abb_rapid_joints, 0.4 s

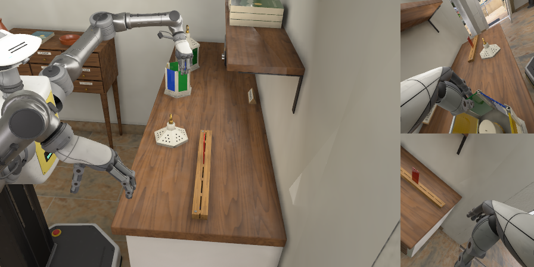R joints 10 101 36 113 -79 94 -148, 405 -389 1178, 0 0 -100, 100 0 0, 104, tips 9 -10 133, 25 112 135, 7 113 135, -11 113 131. L joints 94 93 -90 74 144 -77 -68, 587 551 1037, 3 -4 -100, -43 90 -5, 1, tips 17 -41 134, 25 -58 136, 7 -58 135, -11 -46 60. Torso joints 617. Base. Camera 583 -923 1703, 6 82 -58, 100 -4 4
T_ROB_R: MoveAbsJ [9.6,101.4,36.0,113.3,-78.9,93.7,-148.0], vmax, fine, tool0;
T_ROB_R: g_MoveTo 103.7;
T_ROB_R: Set_thumb [8.8,-9.9,133.1];
T_ROB_R: Set_index [24.9,112.2,134.9];
T_ROB_R: Set_middle [6.5,112.7,135.4];
T_ROB_R: Set_ring [-11.4,113.1,131.4];
T_ROB_L: MoveAbsJ [93.7,93.1,-90.0,74.0,143.6,-77.0,-68.3], vmax, fine, tool0;
T_ROB_L: g_MoveTo 0.8;
T_ROB_L: Set_thumb [17.0,-41.3,134.2];
T_ROB_L: Set_index [25.4,-58.0,135.5];
T_ROB_L: Set_middle [6.7,-58.5,135.0];
T_ROB_L: Set_ring [-10.9,-46.3,59.9];
Set_torso [617.5];
Set_base [0.0,0.0,0.0];

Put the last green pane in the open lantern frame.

T_ROB_R: MoveAbsJ [9.6,101.3,36.2,113.3,-78.9,93.9,-148.0], vmax, fine, tool0;
T_ROB_L: MoveAbsJ [96.2,94.1,-88.8,74.5,141.7,-77.9,-63.0], vmax, fine, tool0;
T_ROB_L: g_MoveTo 8.4;
T_ROB_L: Set_thumb [16.4,-36.1,134.3];
T_ROB_L: Set_index [24.9,-63.6,135.5];
T_ROB_L: Set_middle [6.6,-64.1,134.9];
T_ROB_L: Set_ring [-10.9,-45.8,61.4];
Set_base [0.0,-0.1,0.0];
